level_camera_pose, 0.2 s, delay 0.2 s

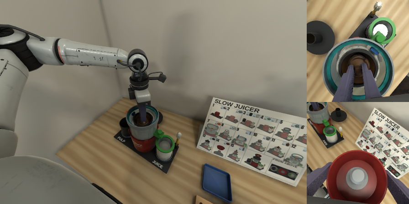R 347 175 -9, -12 82 56, 98 0 22, 123. L -50 363 340, 0 100 0, 29 0 -96, 20. Base. Camera 584, 0 62 78, 100 0 0
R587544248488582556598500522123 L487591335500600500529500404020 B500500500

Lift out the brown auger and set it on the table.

R587544248488582556598500522113 L487589335500600500529500404009
